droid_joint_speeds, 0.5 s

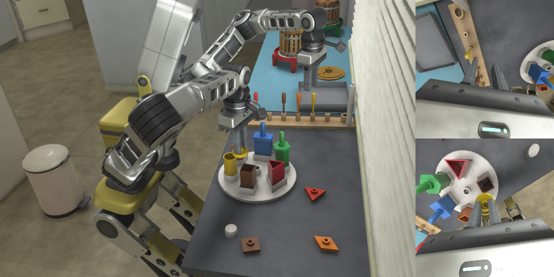R joints 141 22 -105 112 -44 81 -84, 301 -40 151, 1 -1 -100, -30 -95 1, 16. L joints 140 50 -121 88 120 -100 15, 437 301 180, 1 -1 -100, -30 -95 0, 32. Torso joints 220. Base. Camera 586 -871 765, -34 76 -55, 93 35 -10

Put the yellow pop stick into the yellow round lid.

[0.05, -0.13, 0.06, 0.18, 0.05, -0.19, 0.23, 0.92, -0.08, 0.18, -0.07, -0.05, -0.16, 0.04, -0.23, 0.71, 0.002, 0.000, 0.000, 0.000]
